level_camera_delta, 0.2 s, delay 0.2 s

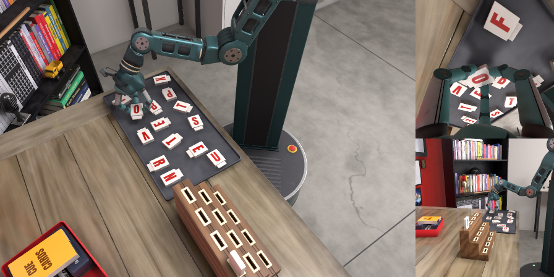R -253 796 750, 0 100 0, 79 0 62, 34, tips 0 -27 152, 16 9 148, -27 15 152. Base. Camera 1587, -1 79 61, 100 1 0

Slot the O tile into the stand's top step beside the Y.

R499480442516475516486t500527487i481490489m533480480 B500500500
